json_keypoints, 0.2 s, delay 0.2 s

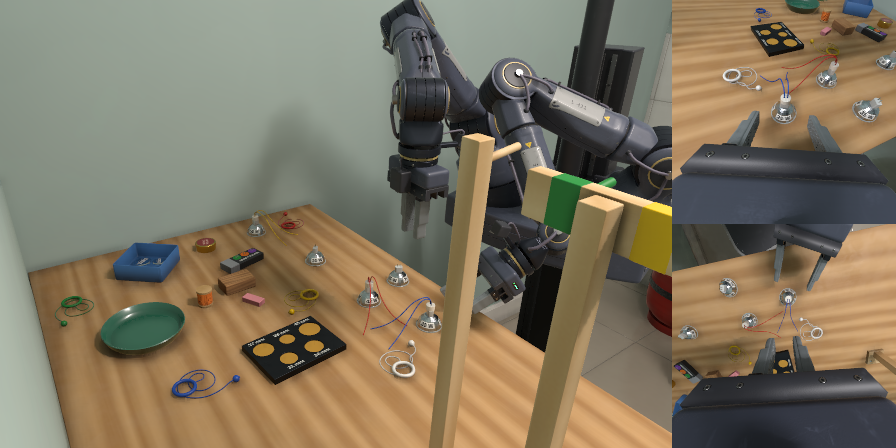R 525 -73 213, 0 0 -100, 35 94 0, 25. L 456 -14 51, 63 -53 -58, -64 -77 0, 70. Base. Camera 1238 375 606, -68 -60 -42, -66 75 0
{"right": {"points": [525.3, -73.0, 333.0, 517.7, -94.0, 213.0, 533.2, -52.0, 213.0]}, "left": {"points": [380.8, 49.5, 120.3, 427.2, -48.0, 51.4, 484.7, 20.6, 51.2]}, "base": [0.0, 0.0, 0.000]}

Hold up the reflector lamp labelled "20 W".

{"right": {"points": [525.3, -73.0, 332.9, 517.7, -94.1, 212.9, 533.2, -52.1, 212.9]}, "left": {"points": [397.4, 34.3, 105.2, 443.6, -63.1, 35.9, 501.2, 5.5, 35.8]}, "base": [0.1, 0.0, 0.000]}
